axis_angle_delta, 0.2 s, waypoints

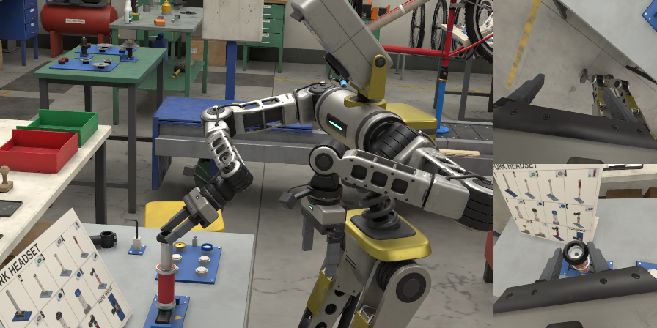R 528 28 948, 77 -1 -64, -1 -100 0, 47. L 300 380 1032, 0 0 -100, 0 -100 0, 110. Base. Camera 856 1611 1662, -29 -90 -31, -96 29 5

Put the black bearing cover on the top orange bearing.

right position: 0.0 0.0 -0.6; gripper: 3.7
base: 0.0 0.0 0.0
